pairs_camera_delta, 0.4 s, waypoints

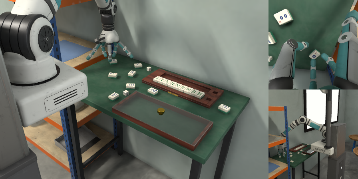R -128 -172 1351, -1 85 52, -10 -52 85, 52, tips 0 -34 146, 111 -36 131, 20 28 147, -20 28 147, -113 -36 129. Base. Camera 612, 1 -85 -52

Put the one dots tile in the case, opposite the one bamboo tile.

position x=-5 y=-3 z=+3 rotation rx=+0.2 ry=-35.2 rz=-21.5 thumb thumb_x=+0 thumb_y=+0 thumb_z=+0 index index_x=+3 index_y=-1 index_z=-3 middle middle_x=+0 middle_y=+0 middle_z=+0 ring ring_x=+0 ring_y=+0 ring_z=+0 little little_x=-1 little_y=+0 little_z=-1
